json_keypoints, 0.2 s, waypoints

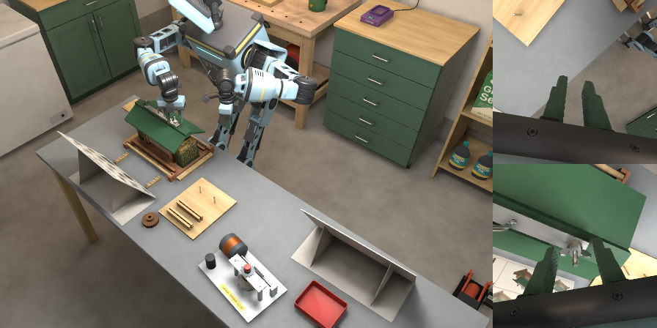R 482 103 239, 0 0 -100, -62 78 0, 44. L 403 368 316, 0 0 -100, -84 -54 0, 20. Base. Camera 1304 1346 1440, -50 -49 -72, -68 73 -3
{"right": {"points": [481.9, 102.6, 359.3, 501.6, 77.8, 239.1, 461.6, 128.4, 239.4]}, "left": {"points": [402.3, 367.9, 436.2, 385.8, 357.6, 316.1, 419.5, 379.2, 316.3]}, "base": [0.0, 0.0, 0.000]}

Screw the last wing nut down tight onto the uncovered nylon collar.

{"right": {"points": [481.4, 103.5, 359.1, 507.8, 84.3, 239.3, 455.7, 122.3, 239.0]}, "left": {"points": [402.2, 367.9, 436.4, 385.7, 357.6, 316.3, 419.4, 379.3, 316.5]}, "base": [0.1, 0.0, 0.000]}
